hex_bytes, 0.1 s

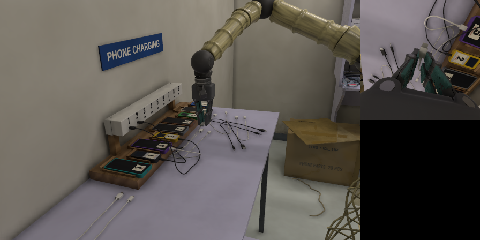R 77 419 1072, 1 100 -1, -93 2 38, 15. Base. Camera 1356, -2 36 93, 100 5 0

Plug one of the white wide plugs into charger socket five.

7C289E7D38007FF9D7FFF800800800
